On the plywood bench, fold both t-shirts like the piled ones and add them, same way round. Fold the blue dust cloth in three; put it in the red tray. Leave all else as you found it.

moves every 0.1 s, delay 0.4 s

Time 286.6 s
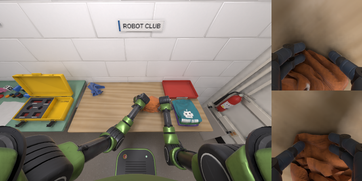C552 R573711353493600500423495436042t500470646i512529647m488529647e561659255 L514711359505600500430503571041t500530646i512471647m488472646e473651276 E500552

R500502499
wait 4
R499502499t500505500i500494500m500495500 Lt500494500i500505500m500504501
R498502498 L500502498m500505500
R497501497i500494500m500495500 L501502497t500494500i500505500m500505500
R497501497t500505500i500494500m500495500 L501502497t500494500i500505500m500505500
R497502497i500494500m500495500 L501502497t500494500i500505500m500505500
R497502497t500504500i500494500m500495500 L501501497t500494500i500505500
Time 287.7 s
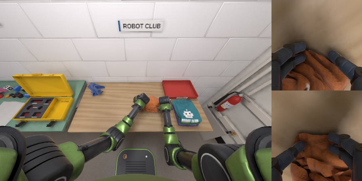C552 R573711353493600501423495436038t500472645i512527647m488527647e561659255 L514711360505600500430504571037t500527646i512473647m488473647e473651276 E500552

R496501497t500504500i500494499m500495500 L501501497t500494500i500505500m500504501
R496501496t500504500i500494499m500495500 L501501497t500494500i500505500m500504501
Rt500504501i500494500m500495500 Lt500494500i500505500m500504500
R498502497t500504500m500495500 L500502498t500494500i500505500m500505500
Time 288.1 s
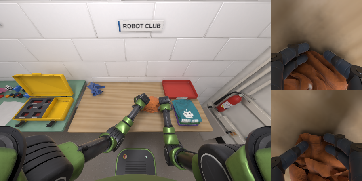C552 R572711353493600501423495436025t500477645i512519647m488521646e560659255 L514711359505600500430504571023t500519646i512480647m488477646e473651276 E500552

Rt500504500i500495500m500495500 Lt500494500i500505500m500505500
Rt500505500i500495500m500495500 Lt500494500i500505500
Ri500495500m500495500 Lt500494500i500505500m500504501
Rt500504501i500495500m500495500 Lt500494500i500505500m500504501
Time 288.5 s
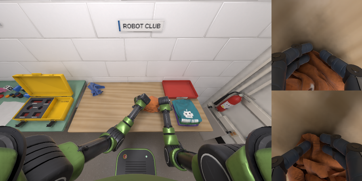C552 R571711352493600501423495436015t500482645i512513647m488515647e560659254 L515711358505600500430504571012t500512646i512486647m488481646e473651276 E500552

Rt500504501i500494500m500495500 Lt500494500i500505500m500504501
R499502499t500505500i500494500m500494500 L499503499i500505500m500505500
Rt500506500i500494500m500494500 Li500506500m500506500
Rt500501499i500494499m500493499 Li500507499m500503500
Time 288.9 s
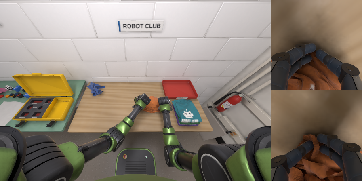C552 R571711352493600501423495436005t500487645i512508647m488510647e560659254 L515711358505600500430504571000t500505646i512491647m488485647e473651276 E500552

Rt500502499i500497499m500495499 Lt500495497i500504498m500503499
Rt500509496i500491496m500492496 Lt500489494i500509495m500507497
Rt500516493i500487494m500488494 Lt500483490i500513493m500512495
Rt500520490i500484492m500485492 Lt500483490i500515493m500513495
hold
Rt500519491
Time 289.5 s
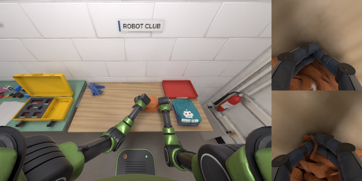C552 R571711352493600500423495436000t500488646i512504648m488506648e560659255 L515711358506600500430504571000t500503647i512495648m488489646e474651276 E500552

hold
L498501499
L497496499
L494490498499502500500
L489482497500504500500
L484477496500506500500
L477479495501507500500
L471483494501508500500
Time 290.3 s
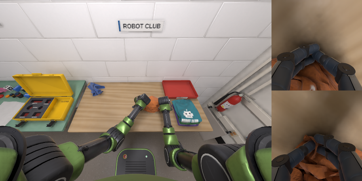C552 R571711352493600500423495436000t500490645i512503647m488505647e560659254 L515711358505600500430503571000t500500645i512496647m488490646e473651276 E500552

L468489494501509500500
L466492494502509499500m500509496
L465494494502508499500
L464495494503507499500
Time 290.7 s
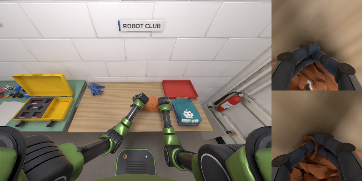C552 R571711352493600500423495436000t500490645i512503647m488505647e560659254 L510705357505600500434504575000t500500645i512496647m488491646e470653273 E500552

L465497494503507499500t500500499i500505498m500499500
L466498494503507499500m500499500
L471499494503506499500t500498497i500506497m500501499
L477499496t500492495i500509496m500505498
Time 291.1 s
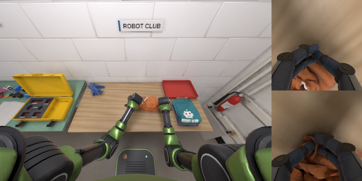C552 R571711352493600500423495436000t500490645i512503647m488505647e560659254 L498701355507600501443503582000t500499644i512496647m488493645e462657265 E500552

L487499497t500495497i500506497m500503499
L494499499501501500500t500501500i500502499m500498501
Li500501499
hold
